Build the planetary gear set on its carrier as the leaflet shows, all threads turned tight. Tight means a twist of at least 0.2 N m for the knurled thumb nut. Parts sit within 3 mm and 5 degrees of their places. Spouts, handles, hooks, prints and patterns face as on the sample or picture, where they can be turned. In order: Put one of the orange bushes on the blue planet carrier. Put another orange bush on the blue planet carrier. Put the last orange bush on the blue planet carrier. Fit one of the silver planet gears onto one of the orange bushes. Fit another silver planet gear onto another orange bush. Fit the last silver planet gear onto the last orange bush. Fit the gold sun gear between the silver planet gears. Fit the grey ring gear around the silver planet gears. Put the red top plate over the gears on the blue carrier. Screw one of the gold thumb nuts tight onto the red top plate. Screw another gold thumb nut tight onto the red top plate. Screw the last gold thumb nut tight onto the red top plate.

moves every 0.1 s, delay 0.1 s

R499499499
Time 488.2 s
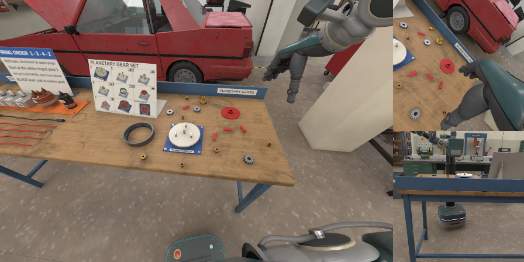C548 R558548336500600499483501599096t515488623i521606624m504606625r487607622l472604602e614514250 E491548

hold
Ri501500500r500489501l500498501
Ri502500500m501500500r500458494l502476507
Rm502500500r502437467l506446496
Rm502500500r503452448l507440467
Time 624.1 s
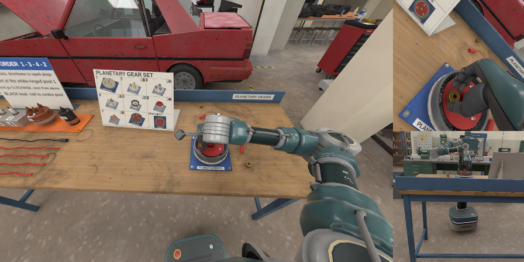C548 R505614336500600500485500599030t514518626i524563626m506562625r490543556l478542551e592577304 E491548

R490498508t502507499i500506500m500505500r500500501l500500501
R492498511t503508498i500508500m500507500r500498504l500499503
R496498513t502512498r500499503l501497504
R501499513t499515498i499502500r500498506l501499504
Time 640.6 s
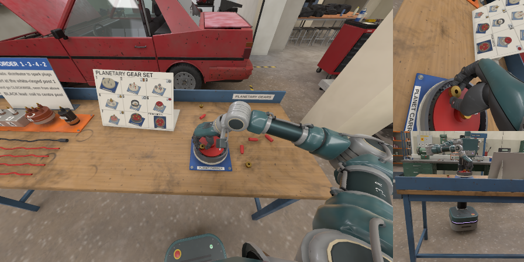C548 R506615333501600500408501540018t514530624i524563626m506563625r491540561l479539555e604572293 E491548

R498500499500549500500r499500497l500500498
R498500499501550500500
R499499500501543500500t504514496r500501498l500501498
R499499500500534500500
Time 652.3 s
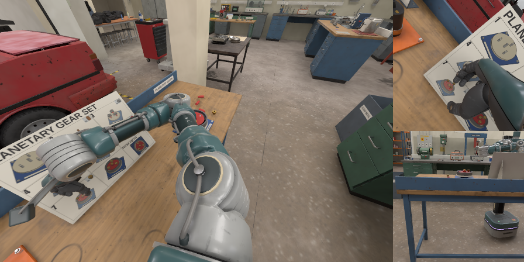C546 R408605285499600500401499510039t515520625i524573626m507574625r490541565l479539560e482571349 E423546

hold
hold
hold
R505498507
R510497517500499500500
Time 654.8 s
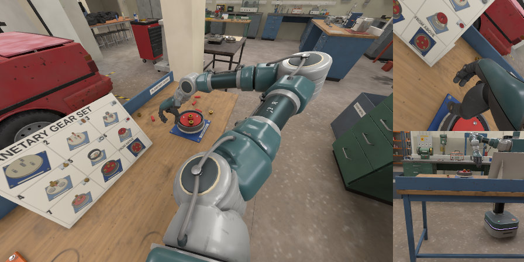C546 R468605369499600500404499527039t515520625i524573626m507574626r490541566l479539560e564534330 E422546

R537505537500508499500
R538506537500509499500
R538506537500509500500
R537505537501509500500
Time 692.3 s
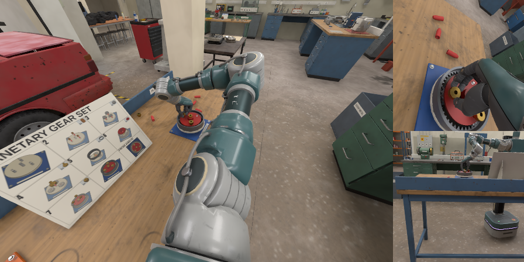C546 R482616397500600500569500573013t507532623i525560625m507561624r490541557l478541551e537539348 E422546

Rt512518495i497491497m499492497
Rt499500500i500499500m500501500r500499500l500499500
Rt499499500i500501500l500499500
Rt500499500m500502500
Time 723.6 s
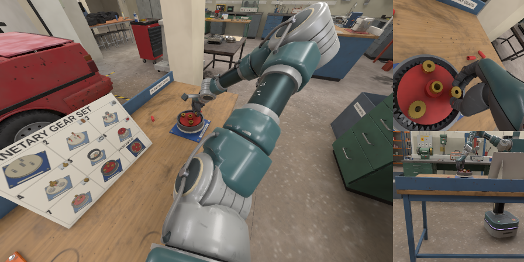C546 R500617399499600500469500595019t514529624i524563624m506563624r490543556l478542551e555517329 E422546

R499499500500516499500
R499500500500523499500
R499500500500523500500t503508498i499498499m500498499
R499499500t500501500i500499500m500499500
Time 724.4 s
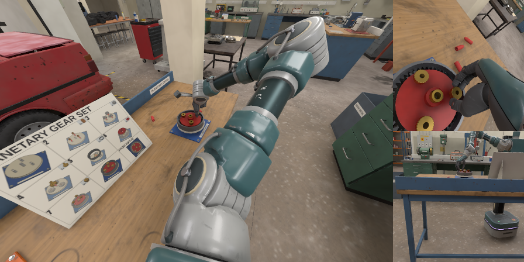C546 R500617399500600500498500600022t513527624i524564624m506565624r490543556l478542551e555520330 E422546

R500499499500484500500t500497499
R500499500500485500500t500497500m500502500
R499499499500486500500t501498500i500502500m500502500r500498503l500500503
R499499499500486500500i500502501m500502501r500498506l501498505
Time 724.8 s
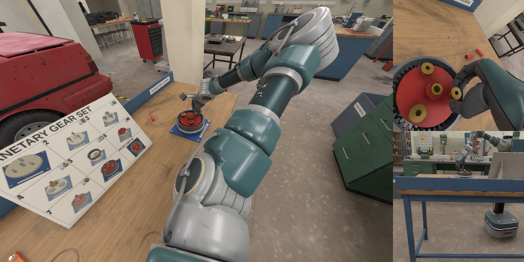C546 R500617399500600500469500595028t514524624i524567624m506568624r490543556l478542551e555517329 E422546

R499499498500486500500i500502501r500499504l500499503e482486504
R499499499501486500500r500500502l500498505
R500499500501485500500r500500502
R501501499501485499500l501499503e534536496
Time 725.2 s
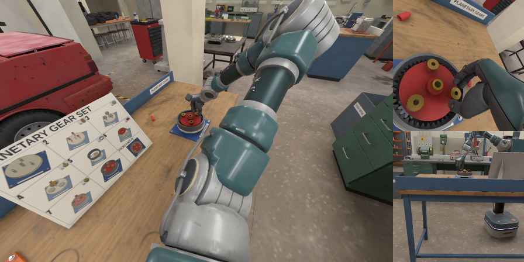C546 R500616399500600499452500588031t514523624i524570625m506570625r490541561l478540555e550511329 E422546

R500502497500484500500r500500502e533541496
R499501497500484500500r500500502l501500501e525537497
R498500497500483500500r500500502l500500501e519534498
R499500498500483499500t501501500i500498500m500498500r500500502
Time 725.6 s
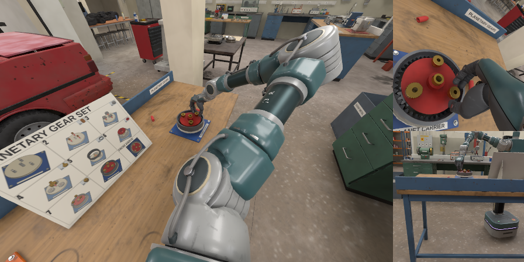C546 R500616400500600500434499575031t514523624i524570625m506570625r490541563l479539559e562525327 E422546

R499501499500479499500t501507500i500495500m500495500
R499500499500474500500t500510500i500495500
R499500499500479500500t500504500i500495500m500495500
R499499499500490500500t500498500i500495500m500495500
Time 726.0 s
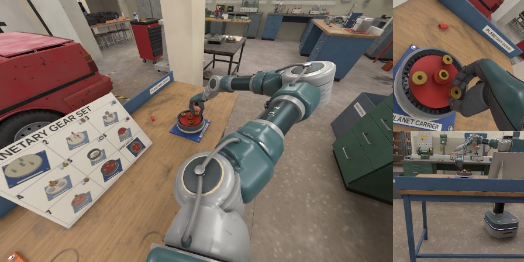C546 R500616399500600500416500553024t515527624i524566625m506566625r490541565l478539560e568541327 E422546

R499499499500506499500t500504498i500498499m500499499
R499500499500521499500t500511497i499497498m500498498r500500498l500500498
R500499499501525500500t500513497i499498499r500500497l501500497
R499499500501521500500t501511498m500497499
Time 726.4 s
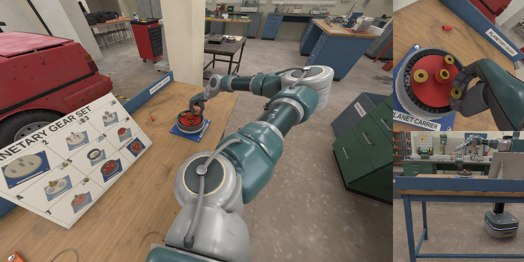C546 R500616399500600499413500549021t516528624i524563625m506563625r490541565l478539560e568538326 E422546

R498499500500518500500t502509498i499496499r500500497l501501497
R498499500500518500500t502509498m500496499r500500497e479469506
R498499500501518500500t502511497i499495499l500500498e474469507
R498499500501517500500t502513496m500496498r500500497l500500498e467467509
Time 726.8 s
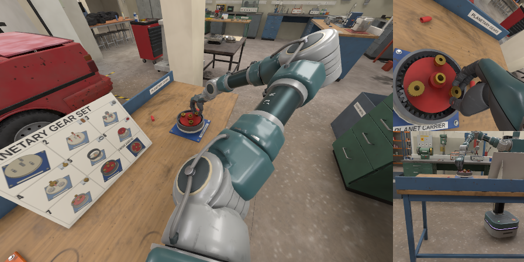C546 R500617399500600500434500576019t515529624i523564625m506563625r490541561l479540555e561523327 E422546

R498499500500516500500t502514496i499495498l500500498e469473508
R498500499499515500500r500501497l500501498
R498499499500514501500l500501498
R499499500501514501500t503514496m500496499
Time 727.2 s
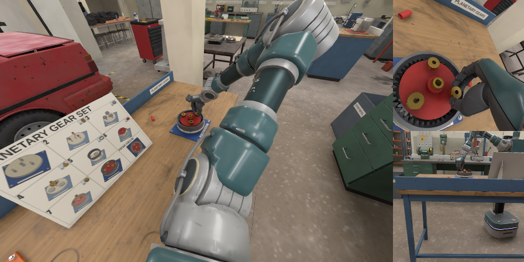C546 R501617399501600499454501589018t514529624i523563625m506563624r490541558l479540553e550512329 E422546

R499499500500514500500t504514496r499501499l500501499
R499499500500514500500
R499499500500514500500
R499499500500516500500
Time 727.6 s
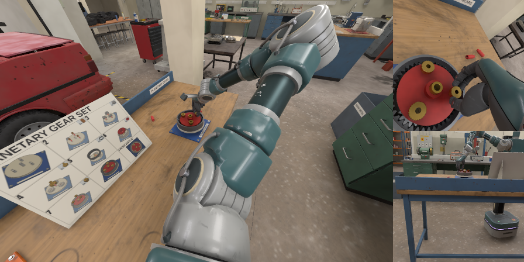C546 R500617399500600500472500596018t515529624i523563625m506563625r490542556l478541551e555517329 E422546

R499499500500523500500
R499499500500525500500t502509498i500497499m500497499r500501500
Rt500502500i500499500m500499500r500501500
R499499500500499499500t500499500i500501500m500501500r500499500
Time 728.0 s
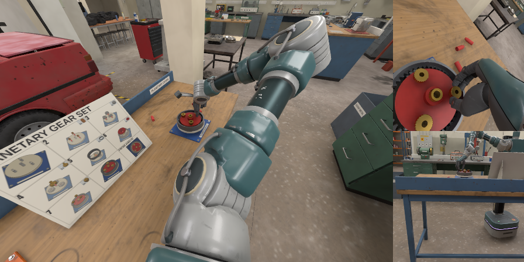C546 R500617399499600500501500600019t515529624i523563625m506563625r490542556l478542551e555521331 E422546

R499499499500486499500t501499500i500502500m500502500r500499500
R499499499501479499500t501499500i500503500m500502500
R500499499501480500500t501498500i500503500m500503500
R500499499500484500500t500497499i500503500m500503500
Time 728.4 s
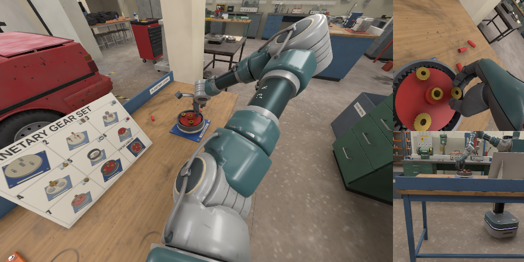C546 R500616399500600500486500599023t515527624i523565625m506565625r490542556l478542551e556520330 E422546

R500499499500485500500i500501500
R499499499500485500500t500498500i500501500m500503500r500500503l500499501
R499499499500485500500i500502500r500499504l501498505
R499499499500485500500i500502501l500499504e482487505
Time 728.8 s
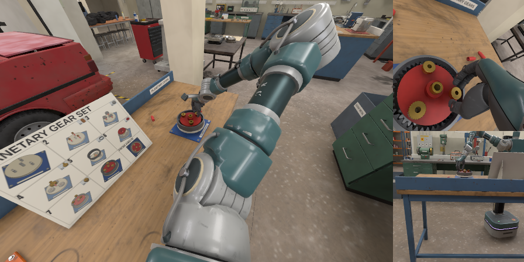C546 R500616399500600500466500594029t515524624i523567625m506568625r490542556l478541551e554515329 E422546

R499499499501486500500r500499505
R500499500501486500500i500501500l500500502
R500501498500485500500r500500504e534537496
R500502497499484500500r500500502
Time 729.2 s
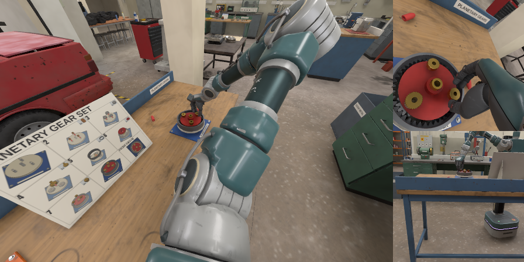C546 R501616400500600501445500584032t515523624i523570625m506570625r490540563l478540556e554514329 E422546

R500501497500484499500r500500502l500500502e524536497
R498500498500484500500e516531499
R498500498500484500500t500501500m500499500l501499502
R499501498500479500500t500507500i500494500m500494500
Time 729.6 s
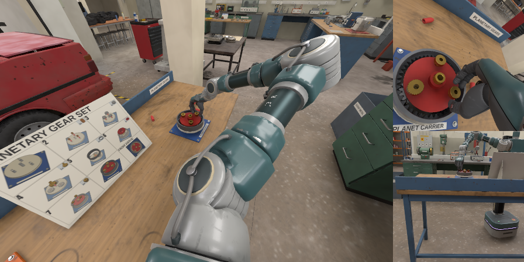C546 R500616399500600500427500569032t515523624i524570625m506570625r490540566l478540558e564528327 E422546

R500500499501474500500t500505500i500495500m500496500
R499500499501479500500t501505499i500499500m500499500r500500499
R499499499500490499500t501509498i500498500m500497499r500500497l500500498
R499499499500506499500t501514496i499496499m500495498l501500497
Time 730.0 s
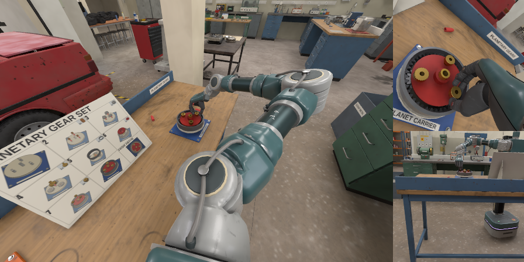C546 R500616399499600500410499543023t515528624i524566625m506566625r490540566l479539559e568543327 E422546

R498499500500521500500t501512497i499495499r500500497
R498499500500525500500t501513497i499495499m500495499r500500497l501501497
R498499500501522500500r500500497
R498499500501518500500r500500497l500500498
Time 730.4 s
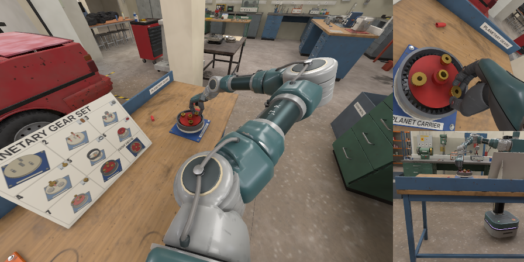C546 R500616399500600500421500561019t515530624i523564625m506564624r490540562l479539556e566535326 E422546

R498499500500517500500t502514496r500500497l500500498e479468506
R498499501500518500500l500500498e473468508
R498499501501518500500r500501498l500501498e466466509
R497499500501516500500e469473508
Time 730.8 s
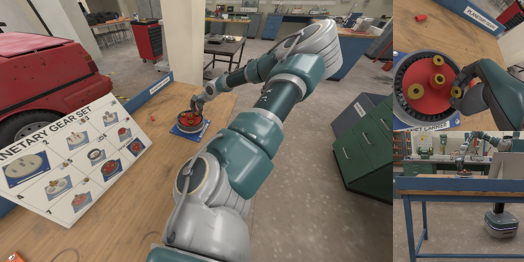C546 R500617399500600500437500577019t515530624i523564625m506563625r490540559l479540553e558520328 E422546

R497499499500514500500
R498499500500513500500i500496499r499501499l500501499
R498499500500514501500
R498499500500514500500
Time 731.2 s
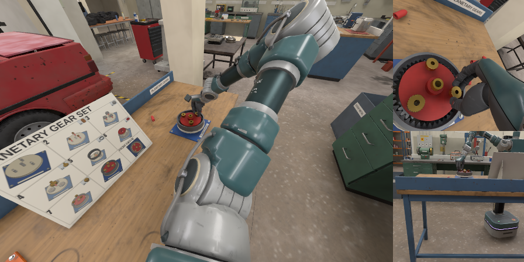C546 R501617399500600500458500591018t514530624i523563625m506563625r490541557l479541552e552514329 E422546

R498499500500514500500t504514496r500502499
R499499500501514500500
R499499500501515500500
R499499500500521499500
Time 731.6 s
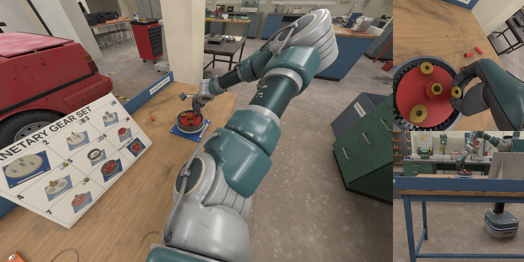C546 R500617399499600500477500597018t513530624i524563625m506563625r490543556l478541551e556519329 E422546

R499499500500525499500
R499499500500517500500t506514496
R499499500500507500500
hold
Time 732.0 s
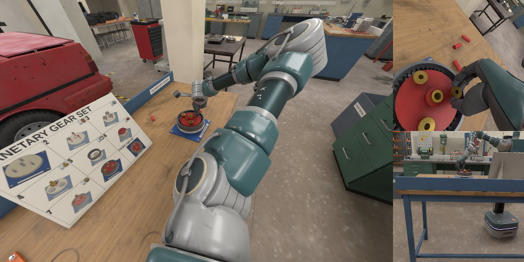C546 R500617399500600500505500600018t513530624i524563625m506564625r490543556l478541551e555522331 E422546

hold
R499499500501498499500t505510497i499498499m500496498
R499499500501495499500t502503500i500499500m500499500
R499499500500487500500t500499500i500501500m500501500
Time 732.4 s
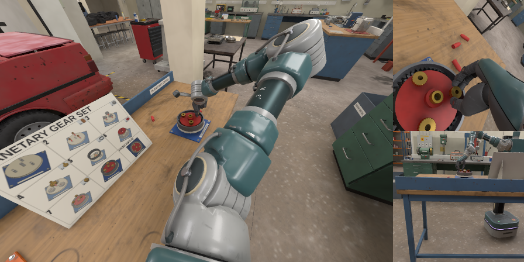C546 R500617399500600500505500600018t513530624i524563625m506564625r490543556l478541551e555522332 E422546

R499499500500480500500t500499500i500502500m500502500
R500499500500479500500t500499500m500502500
R500499499500482500500t500499500i500503500m500503500
R500499499500484500500t500496499i500504500m500504500r500499502l500499501
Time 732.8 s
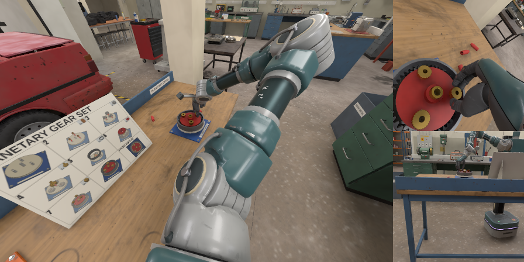C546 R500617399500600500481500598023t513527624i524565625m506565625r490543556l478541551e556519329 E422546

R499499499501484500500t501496499i500504500m500504500r500497503l500499503
R499499499500483500500t502497500r500498506
R499499499500484500500t502499501r500500504l501499505e481485504
R499499500501485499500r500500503
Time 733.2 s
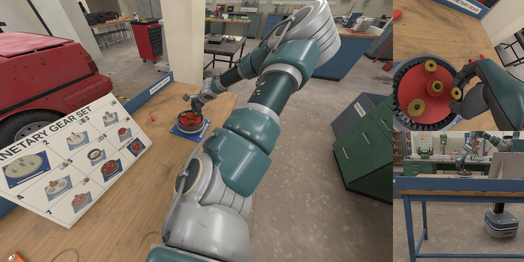C546 R500617399500600499457500590032t514523624i524569625m506570625r490540560l478540554e552514329 E422546

R500500499501486500500r500500502l500500503e522523498
R501501497500486500500i500501501r500500502l500500502
R500501497500486500500r500500502l500500502e531538496
R499501498500486500500r500500502e521533498
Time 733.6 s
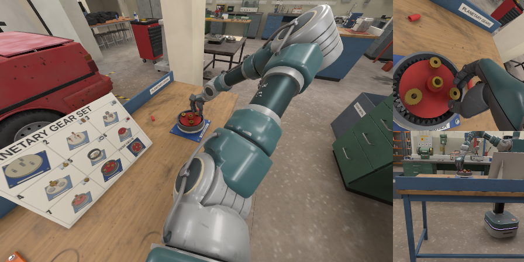C546 R501616400500600500440500580032t515523625i524570625m506570625r490541563l478540558e558519328 E422546

R498500498500486500500
R498500498500485499500t500502500i500497500r500500501e514530499
R499500498500481499500t500506500i500493500m500496501
R499500499500475500500t500506500
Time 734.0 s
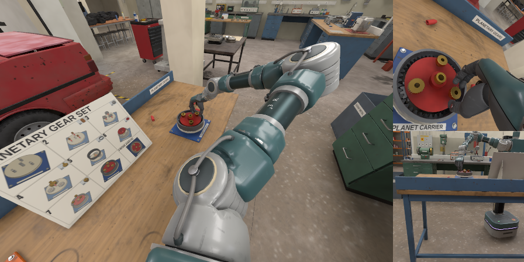C546 R500616399500600500424500565032t515523625i524570626m506570625r490541565l478540559e565531326 E422546

R499500499500479500500t500506500i500493500m500495500
R499499499501488500500t500500499i500493500m500494500
R499499499i500498499m500494499
Rm500494500
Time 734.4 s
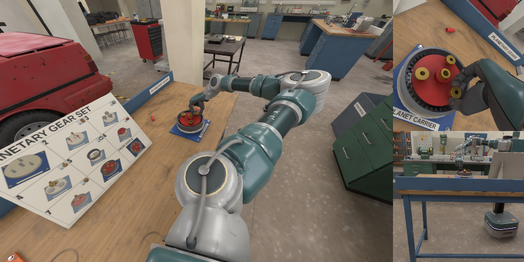C546 R500616399500600500409500542021t515527625i524562626m506564626r490541566l478540559e568543327 E422546

R500500499500509500500t501510498i499492498m500496498
R500499499500521500500t502522494i498487496m500492496r500500497l501500498
R500499499500524500500t503527491i497485495m500490494
R499499499500521500500t504526491i497485495m499488494r500500497l501500497
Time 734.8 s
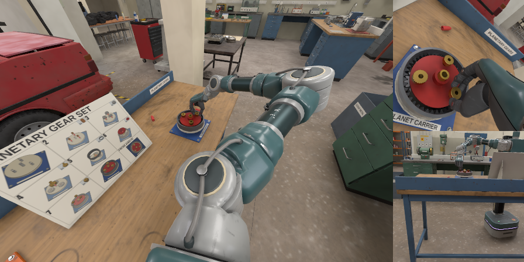C546 R500616399500600500416500554018t514528624i525560626m506562625r490541565l479540559e568539326 E422546

R500499500500518500500t506529489i496484494m499486493r500500497
R500499500500516500500t508532487i496483493m499484492l500500498e479469506
R500499500500516500500t509534486i496482493m499483492r500500497l500500498e475470507
R500498501500517499500t510534486l500501498e469468508
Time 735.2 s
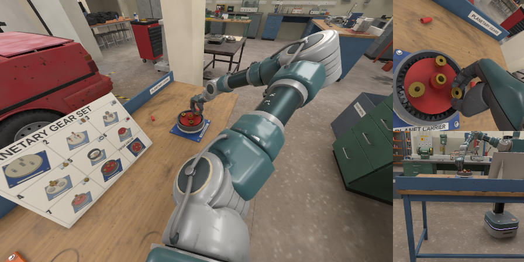C546 R500617399500600500434500575016t511529624i524559626m507562625r490541561l479540556e561523327 E422546

R499499500500516499500r500501497l500501498e467471508
R499499499500515500500t512534485l500501498e479484506
R499499499500514501500
R500499499500515501500t514534485r500501498l500501498
